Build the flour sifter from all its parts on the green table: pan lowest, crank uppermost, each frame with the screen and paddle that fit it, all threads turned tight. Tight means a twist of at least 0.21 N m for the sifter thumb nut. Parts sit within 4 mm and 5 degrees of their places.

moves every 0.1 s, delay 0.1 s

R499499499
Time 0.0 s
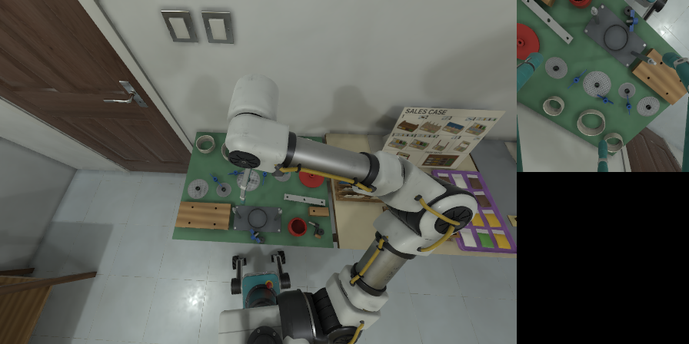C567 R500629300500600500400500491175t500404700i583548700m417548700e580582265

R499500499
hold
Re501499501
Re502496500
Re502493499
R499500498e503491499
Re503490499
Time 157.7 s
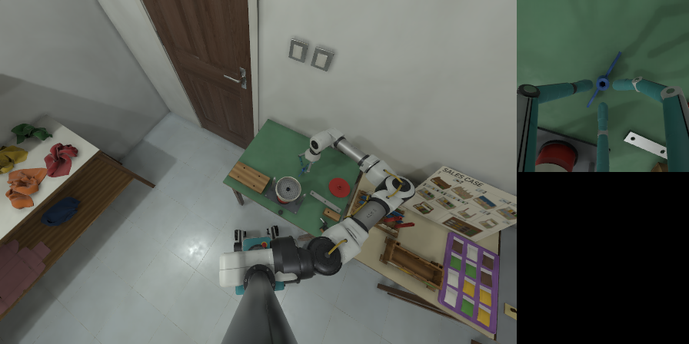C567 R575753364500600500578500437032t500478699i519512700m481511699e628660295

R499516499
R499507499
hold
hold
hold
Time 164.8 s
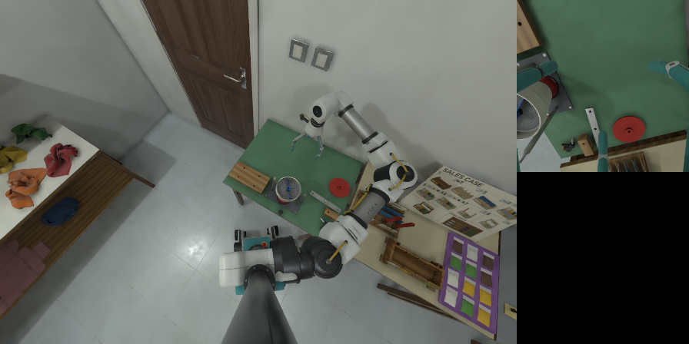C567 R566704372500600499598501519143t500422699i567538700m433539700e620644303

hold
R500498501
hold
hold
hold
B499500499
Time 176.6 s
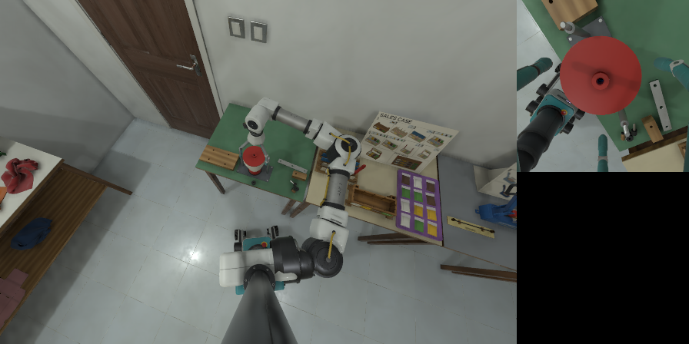C567 R500711366497600501597503524151t500419699i571541700m429541700e583644329

R578510487500467498500t500513500i490494500m510494500
R579517495500464498500t500512500i490494500m509495500
R578519506500463498500t500512500i490495500m510494500e550510466
R576519517500463498500t500513500i490494500m510494500e540510470
R572524525500464498500t500512500i490494500m510494500e532511474
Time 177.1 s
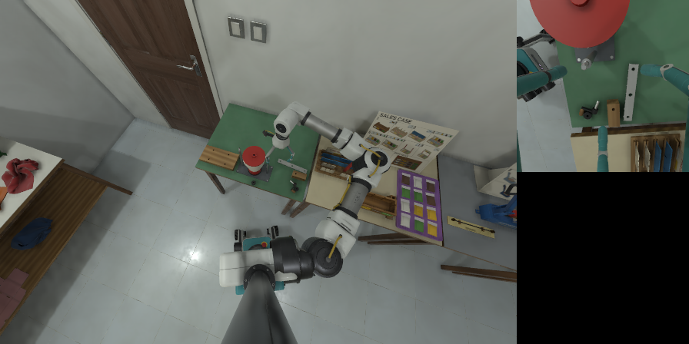C567 R530714362498600501577501564113t500440699i555532700m444532700e607647316

R567532529500467498500t500512500i490494500m510494500
R556545527500474498500t500512492i490494500m510494500
R543559522500484498500t500512482i490494493m510494496
R527570514500492499500t500512472i489494483m510494485
R514577507t500504487i490494473m510494475
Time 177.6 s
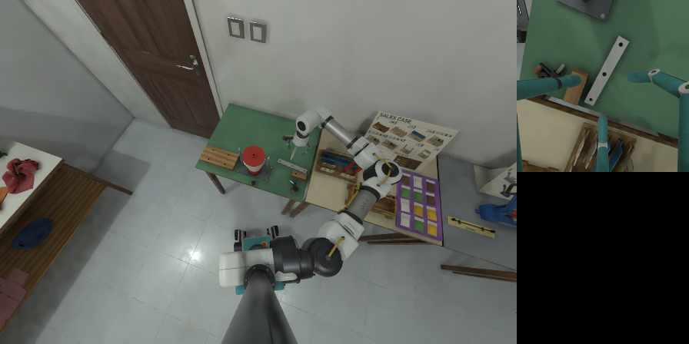C567 R555729373499600500545501589071t500462689i537521698m461522699e616653308

R505572502t500504489i497498487m508496475
R501560500t500502494i498499487m503499487
R499542499t500502499i498499499m500500502
R499526499t500506497i492495494m506496500
R499513498t500501499i499500500m501499499
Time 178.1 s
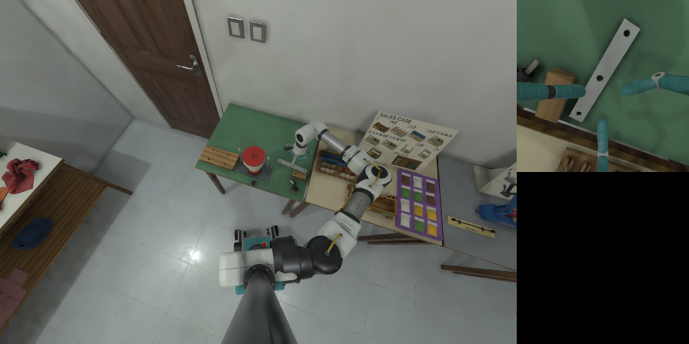C567 R559756375500600499542501591049t500470669i527515671m473516672e615664309

Rt500503497i496498497m505497495
Rt500496500i503502497m497502496
Rt500497500i503502497
Rm497502499
Ri501501500
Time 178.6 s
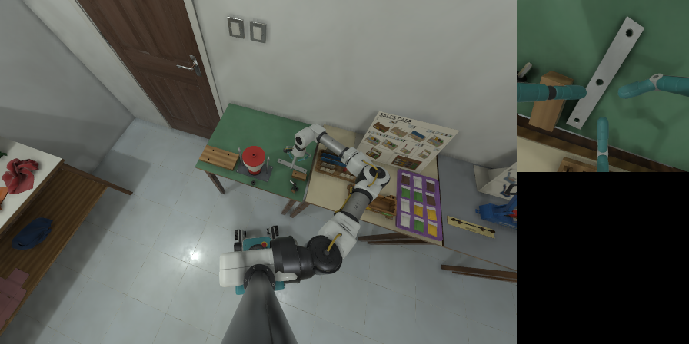C567 R559759375500600500542500591045t500471667i525514667m475514667e615666309

R499501499
R500516500e497503503
R500532500e494511504
R500542500
R499542500
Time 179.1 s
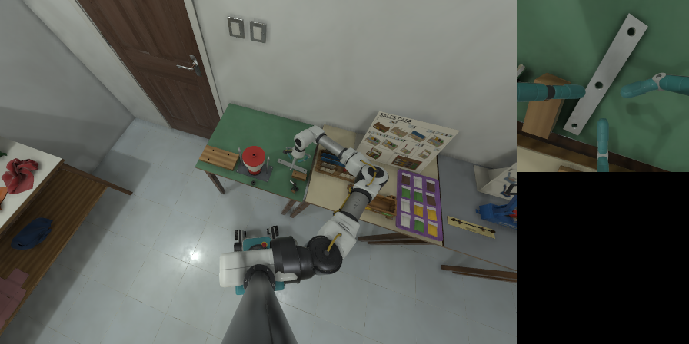C567 R559765375500600500543501590047t500470667i526515667m474515667e614666309

R499532499
R499520499
R500510499
R499503499
hold
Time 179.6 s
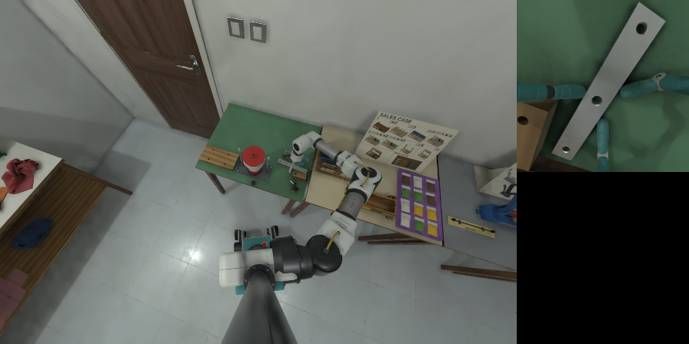C567 R559776375500600500543500591047t500470667i526515667m474515667e612672310

hold
Rt500504501i496497500m504498500
hold
Rt500500501i496498500m504498500
Ri501500500m504497500
Ri501500500m504497500
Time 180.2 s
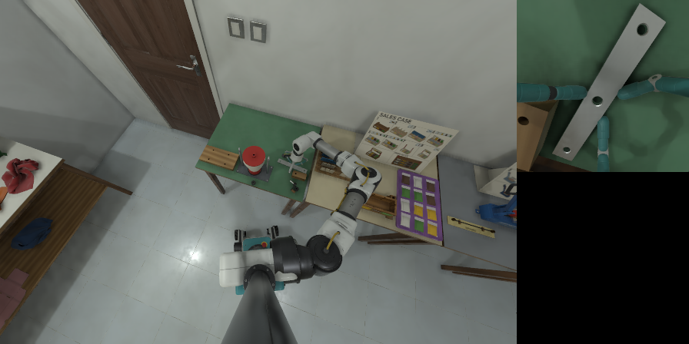C567 R559776376499600500542501591040t500472667i522513667m478513667e612672311

Rm504497500
Rt500501500i498499500m501499500
Rt500504499i495497498m503497498
Rt500507497i492496496m506495496
Rt500508497i493496497m507495496
Rt500509497i495496498m507494496
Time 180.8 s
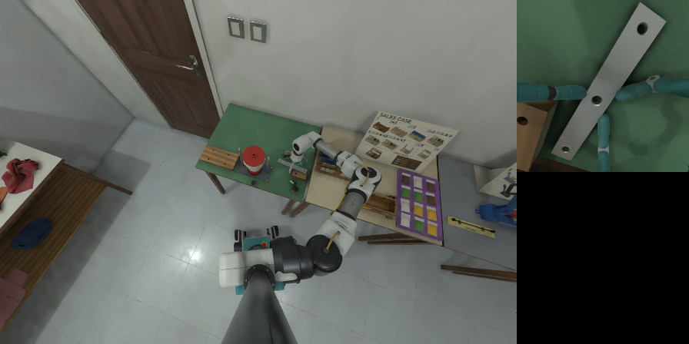C567 R559776376499600500543501591035t500472666i519512666m482511667e612672311

Ri497496499m505494497
Ri498495499
hold
Ri499495499m503493497
hold
R499498498
R499489498
R499477498i499494499m502492498
R496459498
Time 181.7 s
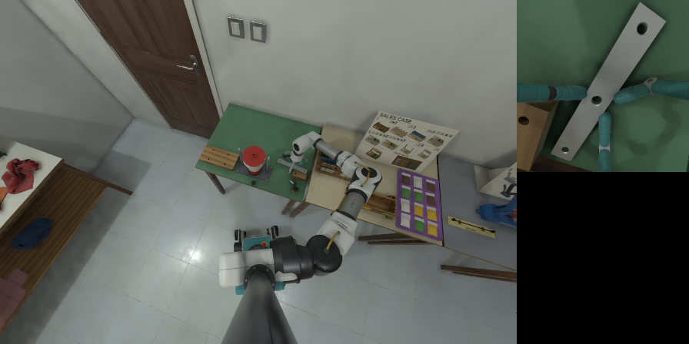C567 R559775375500600500543500591031t500473666i517511666m485511666e612672310

R493445498
R487437497
R482435496500499499500
R476437494t500509496i500495499m501492497
R471439493500498500500
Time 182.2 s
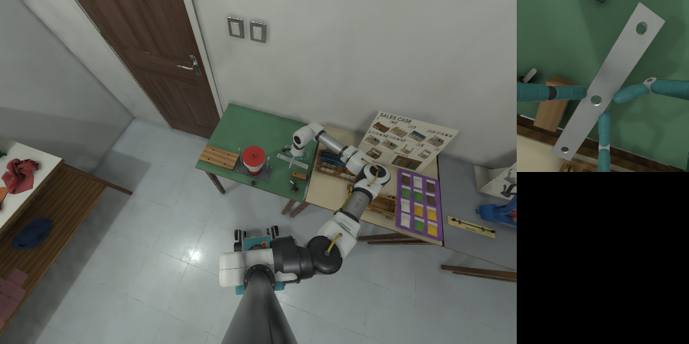C567 R555754374500600500542500591031t500472667i517511666m485511666e614664310

R468440492500498500500
R466441492499498500500e487477512
R465442492499498500500i501494499e485476513
R463443492499498500500
R460446491500498500500
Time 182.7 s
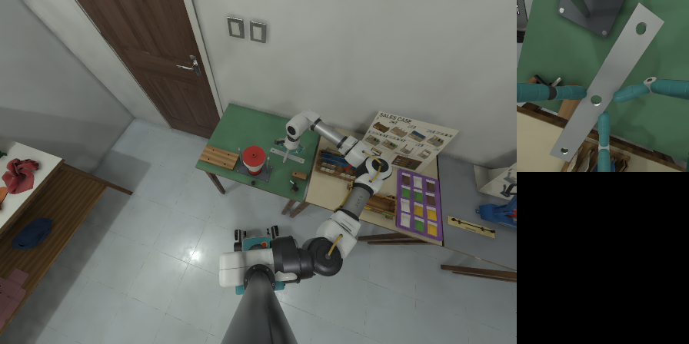C567 R542730372500600500540500592031t500472667i517511666m485510666e611655313

R456450490500498500500
R451456489500498500500
R446462488500497500500
R442471487
R439480486500497500500
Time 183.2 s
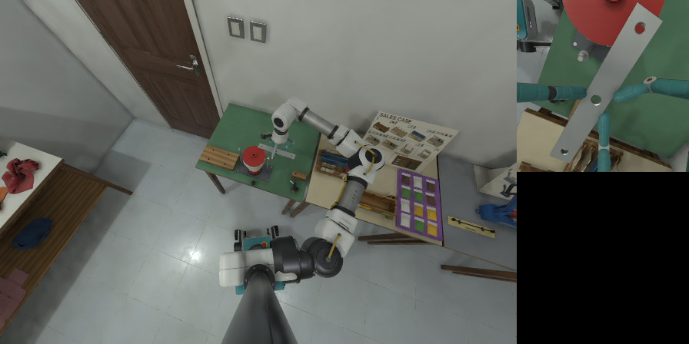C567 R524712368500600500537500593032t500472667i517511666m485510666e601647320

R437490486e457493521
R438498486500498500500e457494519
R446504488e461499516
R457506490e469502512
R470506493500499500500
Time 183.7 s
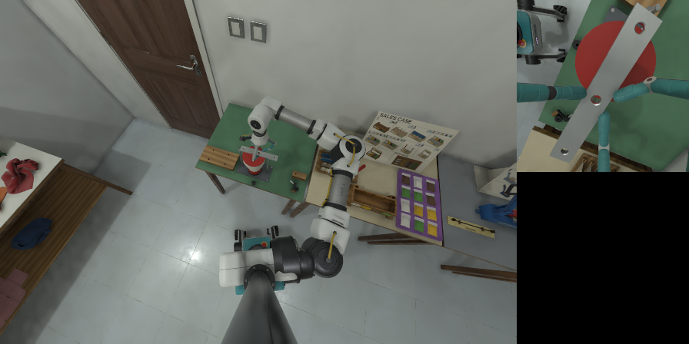C567 R501710363500600500534500594032t500472667i517511666m485510666e584643329

R479505494
R486503495
R491501496
R494500498
hold
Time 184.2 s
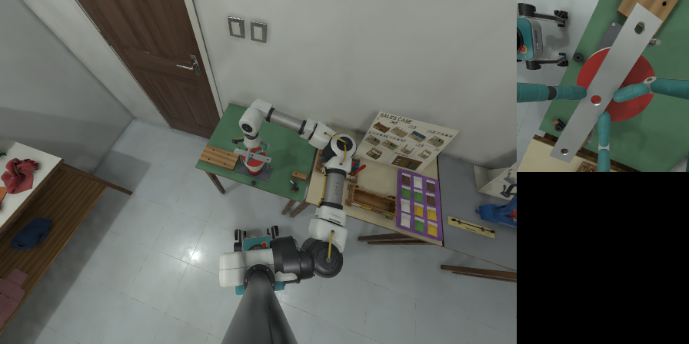C567 R494712361500600500533500594032t500472667i517511666m485510666e577644331

Rm500493498
hold
hold
R503501507501500502500
R505504515502500503500
R507506520502500503500
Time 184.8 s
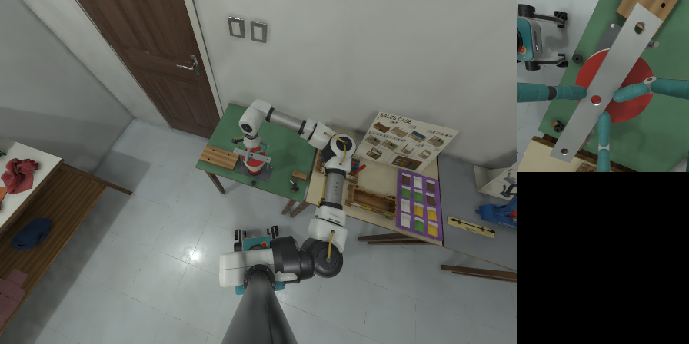C567 R494712363499600500533500594032t500472667i517511666m485510666e577644331

R506505519502499503500
R504504513502499502500
R502502508
R501504504
R500507501
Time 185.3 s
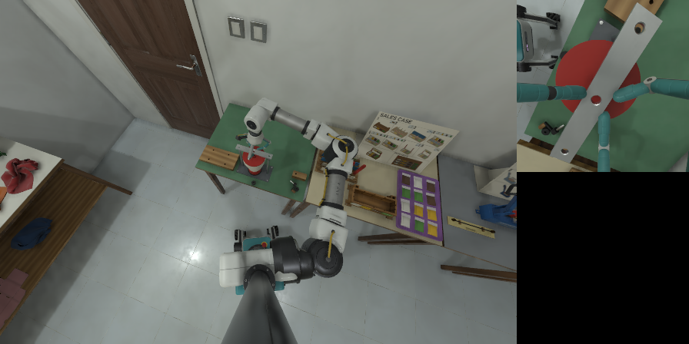C567 R496715369496600503533499595032t500472667i517511666m485510666e579646331

R499512500
R499515499
R499515499
R499515498
R499512498
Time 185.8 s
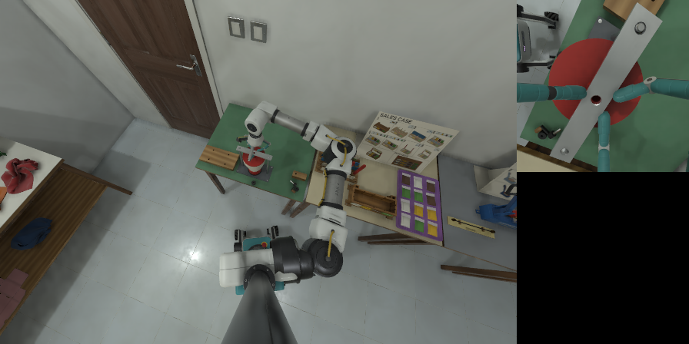C567 R496720370496600503533499595032t500472667i517511666m485510666e579649331

R499510498
R499506499
hold
hold
hold
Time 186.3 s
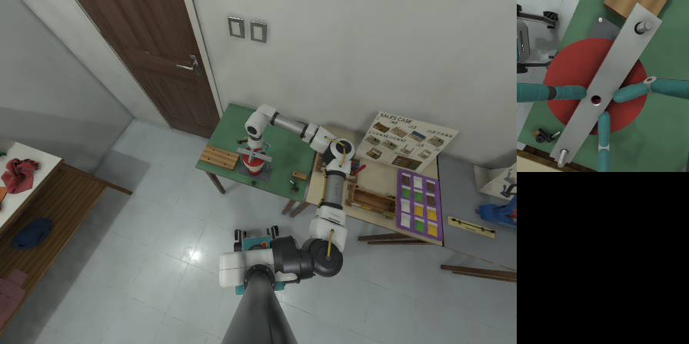C567 R496724370496600503533499595032t500472667i517511666m485510666e580651331

R499488499
R499478499
R499469499
R499468498
R499475499t500510495
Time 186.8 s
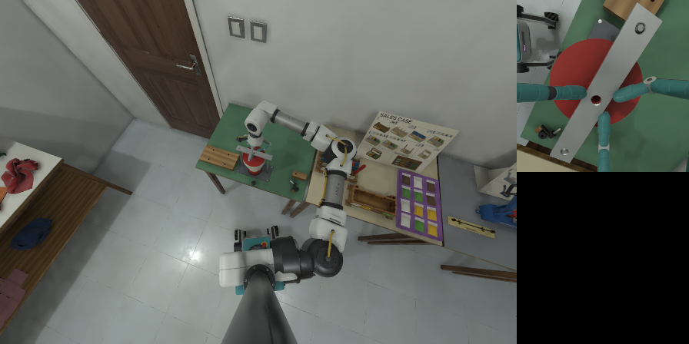C567 R496718370496600503533499595032t500472667i517511666m485510666e580649331

R499482499
hold
hold
hold
hold
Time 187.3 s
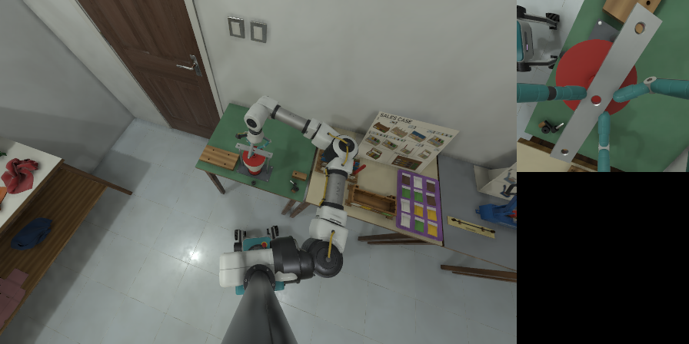C567 R496712370496600503533499595032t500472666i517511667m485511666e579646331

R499507499501500499500
R499515499502500498500
R499523499
R499525499
R499522499
R499517498
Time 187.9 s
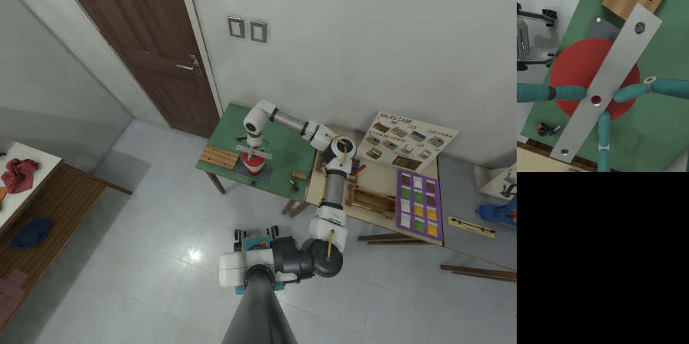C567 R496718370497600505533497594032t500472666i517511667m485511666e579648331

R499511499
R499506499
R499503499
hold
hold
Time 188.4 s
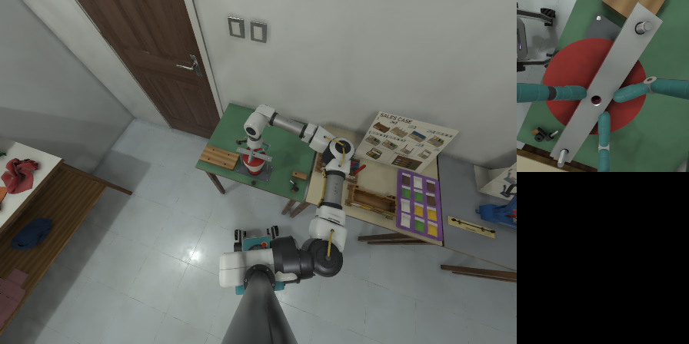C567 R496724370497600505533496594032t500472666i517511666m485511666e579651331

R499489499
R499478499
R499469499
R499468498
R499475498
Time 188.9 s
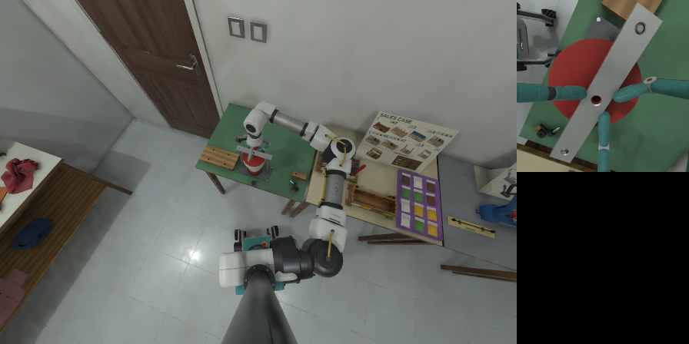C567 R496718370497600505533496594032t500472666i517511666m485511666e579649331

R499482499e500490499
hold
hold
hold
hold
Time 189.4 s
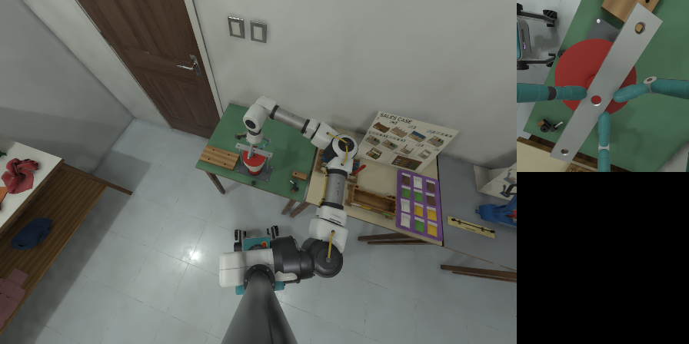C567 R496712370497600505533496594032t500472666i517511666m485511666e579645331

R499506498501500500500
R499515498
R500523498
R500525499
R500521499
R499516499
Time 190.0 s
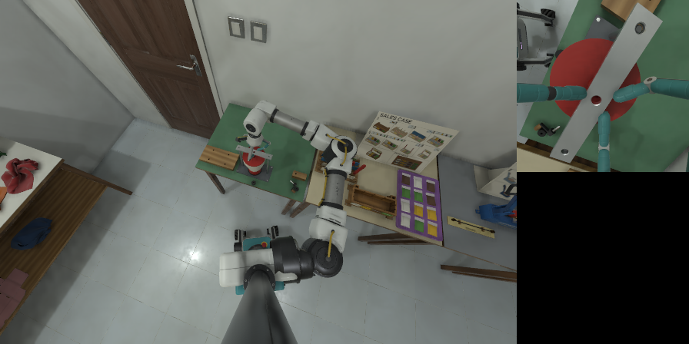C567 R496719370498600505533496594032t500472666i517511666m485511666e579648331

R499511499
R499507498
R499503498
hold
hold
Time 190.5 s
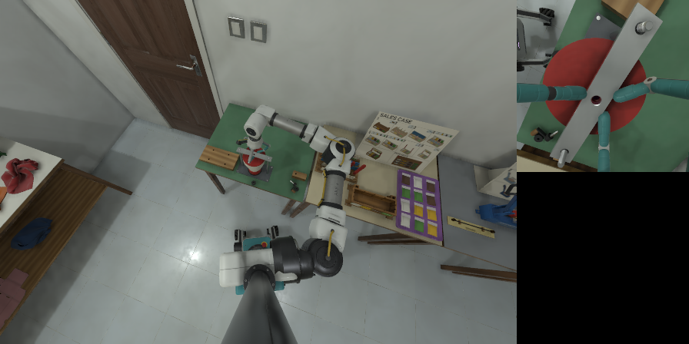C567 R496724370497600505533496594032t500472666i517511666m485511666e579650331

R499489499
R499478499
R499469499
R499468499
R499475499
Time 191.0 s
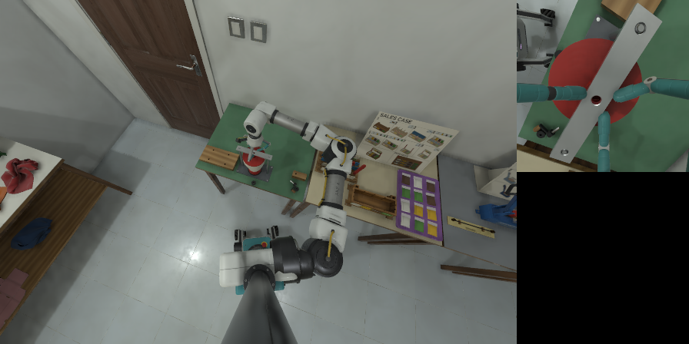C567 R496718370497600506533496594032t500472666i517511667m485511666e579648331

R499482499
hold
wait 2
R499498499
hold
hold
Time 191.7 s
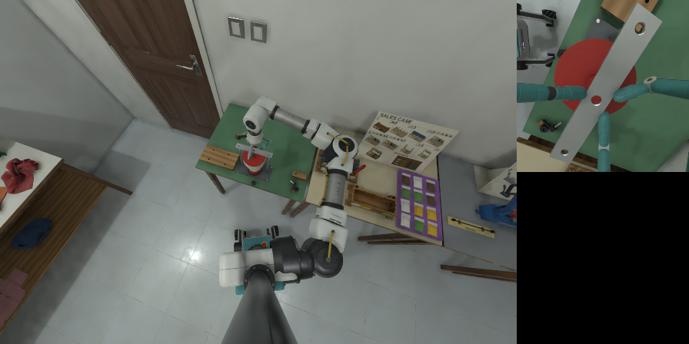C567 R496712370497600505533496594032t500472666i517511667m485511666e579645331

R499507499501501500500
R498515499
R498523499
R499524498
R499521498
R499516498t500508498i495497497m505495497
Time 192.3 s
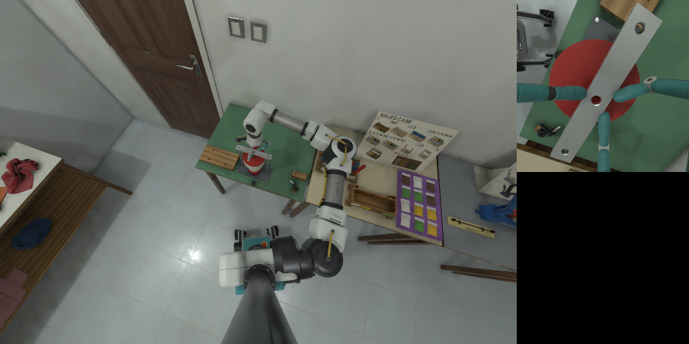C567 R495718370497600506533495594032t500472666i517511667m485511666e579648331

R499511499
R499507499
hold
hold
hold
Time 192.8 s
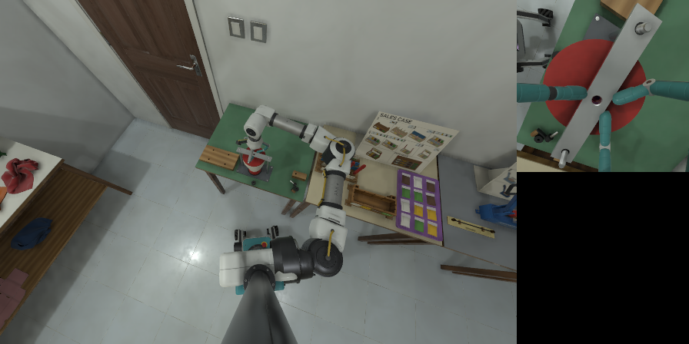C567 R495724370497600506533495594030t500473667i515511665m486511666e579651331

Rt500504499i499498500m502497499
R499499499t500499500i500500501m500500501
Ri501500500m499500500
R499495499t500498501i502501500m498501500
R499479499t500498504i503501500m498501500
R499462499t500498506i503502500m497501500
R499456499t500497509i508503501m491503500
R499461498t500498503i508503501m491503500
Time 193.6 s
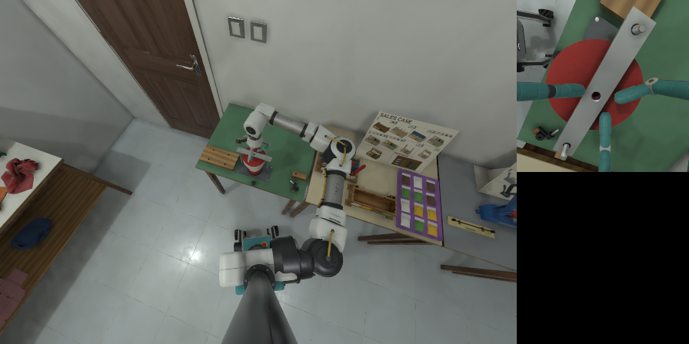C567 R495719370497600506533495594036t500469671i517513665m484513667e579648331

R499475498t500501497i506501502m493502501
Rt500503492e500491499
R499495499500500500500t500502494i501500501
Ri501500500
hold
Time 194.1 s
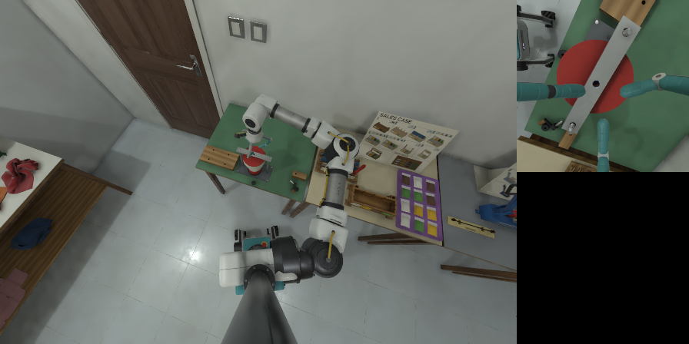C567 R495709370497600506533495594047t500470668i526515667m474516668e579643331

hold
Rt500497504i502501504m497501504
Rt500482518i514508518m485508518
Rt500459529i534520529m465519529
Rt500448524i541524525m459523525
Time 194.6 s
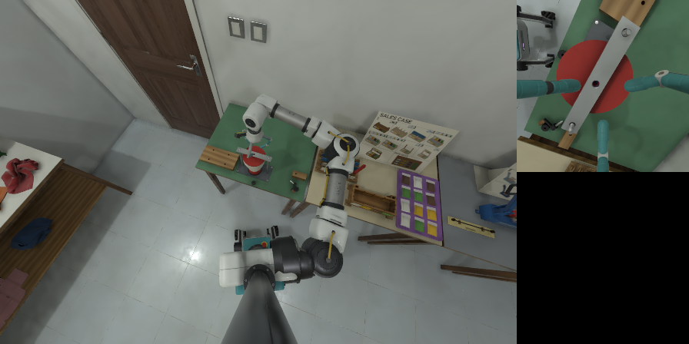C567 R495709370497600506533495594075t500455683i537522682m462522682e579643331

Rt500460511i532519512m468518512
Ri521512502m479512502
Rt500493499m490506499
hold
hold
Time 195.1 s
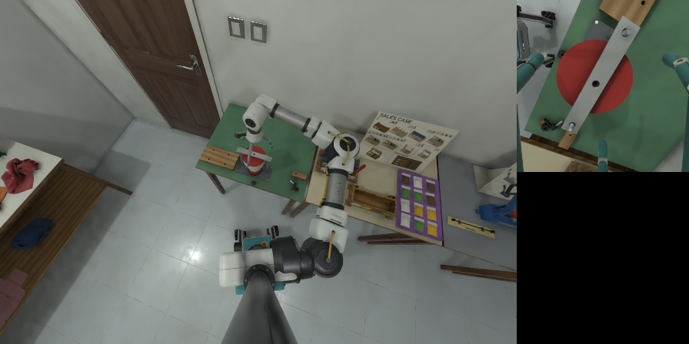C567 R495709370497600506533495594175t500404700i583548700m417548700e579643330

R499485490501498500500t500505500i495497500m505498500
R498473479502496499500t500511500i490494500m509495500
R496473458504490498500t500512500i491494500m510494500
R494486441506485496500t500512500i491495500m509494500
R493510432508481494500t500512500i491495500m510494500
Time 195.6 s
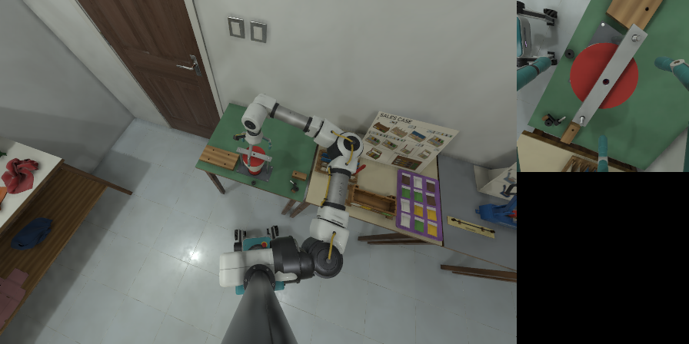C567 R495703363497600509528492596154t500417700i573542700m428542700e580640330

R494528433508481494500t500512500i491495500m510495500
R495547446505486495500t500512500i491495500m510495500
R496561461t500512500i491495500m510494500
R497571478500497499500t500512500i491495500m510494500
R498575489t500512500i491495500m510494500e498537504
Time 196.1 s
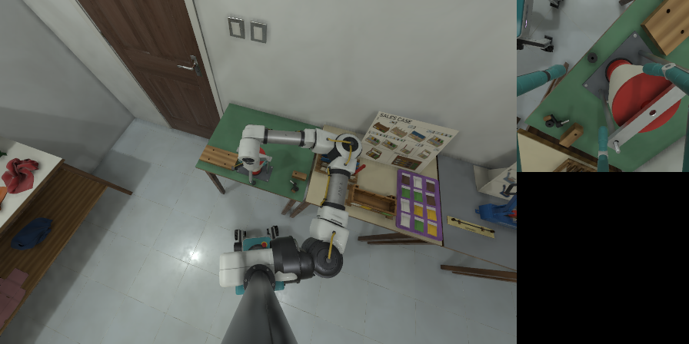C567 R493718342501598517507483598116t500438700i558533700m444532700e581642330

R499576495t500512500i490494500m510494500
R500572498t500512500i490494500m510494500
R500560498t500512500i490494500m510494500
R500545499t500512500i490494500m510494500
R499528498t500512500i490494500m510494500
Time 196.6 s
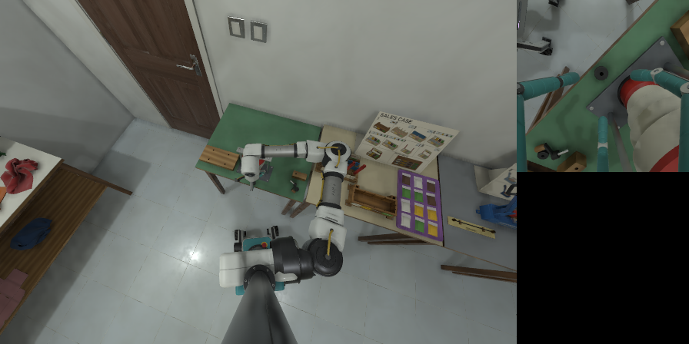C567 R493746339501599517507483598077t500458700i542524700m461523700e579657331

R499516499t500512500i489494500m511494500
R499507499t500505500i489494500m511494500
Rt500505500i489494500m505497500
Ri495497500m504497500
Rt500503499i497498499m504498499
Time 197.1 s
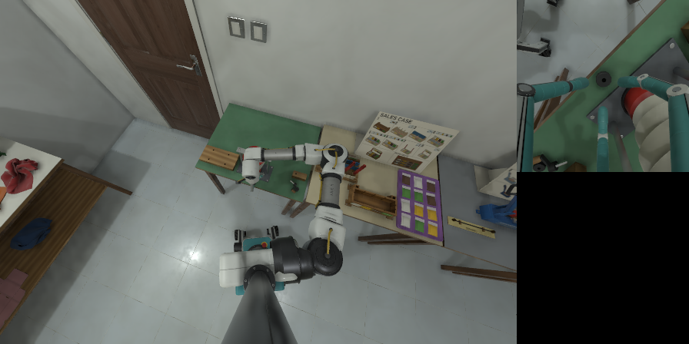C567 R493752339501599517507483598044t500472700i525514700m475515700e579661331

Rt500508498i491495497m512493497
Rt500500501i499499500m501500500
R499508501t500497501m497502501
R499523504
R499534506t500499500
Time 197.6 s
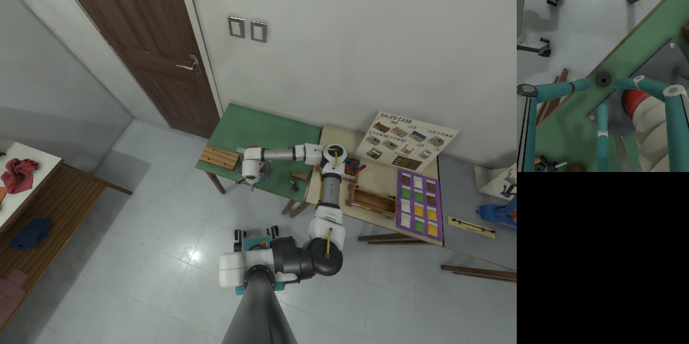C567 R493753340501599517507483598038t500474700i522513699m478513699e579661331

R499537506
R500530505
R500521503
R500512502
hold
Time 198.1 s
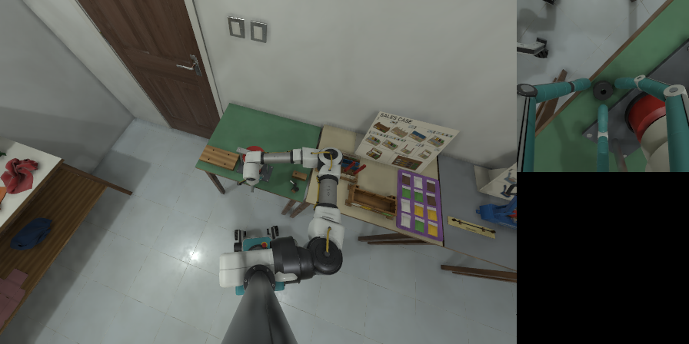C567 R493766342501599517507483598040t500474700i523513700m478513699e577668331

R499501499
hold
hold
Rt500506500i495498500m504497500
hold
Rt500506500i495497500m504498500
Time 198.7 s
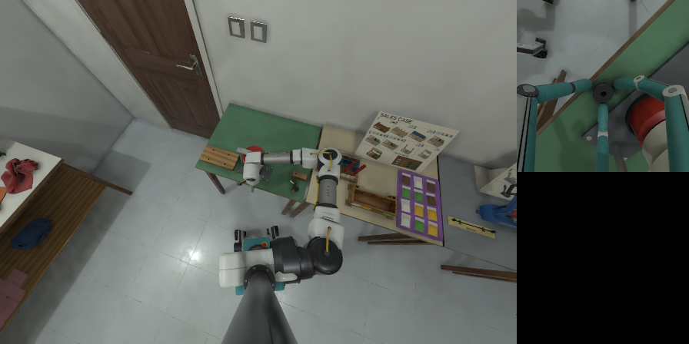C567 R493767342501599517507483598033t500477700i520512700m480512699e577669331

Rt500501500i499499500m501500500
Rt500508497i490494497m510495497
Rt500515495i482489493m518490494
R499489498t500513496i485491494m514492495
R499471495t500512496i483490493m515491494
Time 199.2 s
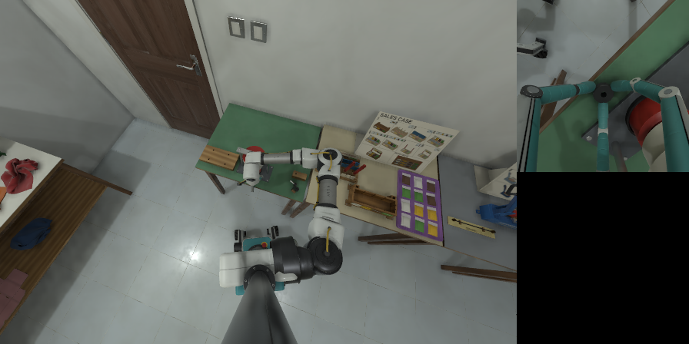C567 R493767342501599517507483598024t500482699i516510699m484510699e577669331

R499450491i484491494
R499434488m515491495
R498425486
R498421485t500513497i483489494m517490494e505457499
R497420488t500514495i481488492m519489492e503456499
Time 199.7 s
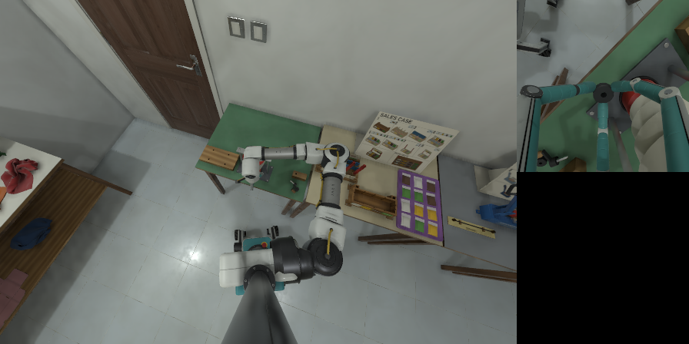C567 R493745339501598517507483598024t500482698i516510699m484510699e579659331

R495419493t500516495i479487491m522488491e500456498
R489424506499498499500i479487491
R482432525499495499500m521487491
R476446543499491499500
R472460557500487500500t500510497i485491495m514491495
